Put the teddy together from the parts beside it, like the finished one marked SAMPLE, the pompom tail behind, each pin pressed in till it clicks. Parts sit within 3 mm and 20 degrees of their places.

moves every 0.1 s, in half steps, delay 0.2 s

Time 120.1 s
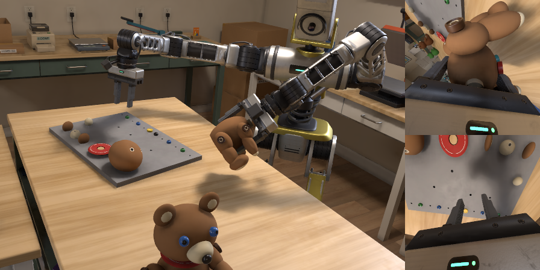C524 R438625579492600495419496558041e476585645 L528619518425566493550548428098e625549553

R430528540496588507500
R428528541494588510500e501498496
R428528541494588510500e501494487
R433530538494582510500
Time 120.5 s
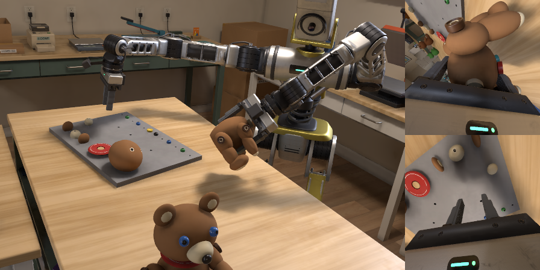C524 R421632590484599501480496598041e476586644 L528619518425566493550548428098e625549553

R442530533494572510500
R457532525496550507500
R471532516497530505500
R485526508499514502500
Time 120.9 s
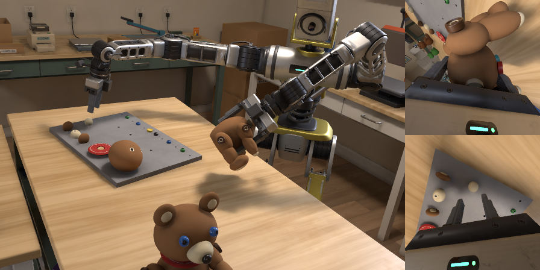C524 R410638596481598506524499597041e475586640 L528619518425566493550548428098e625549553

R494516501
R500508500
R500502500
hold
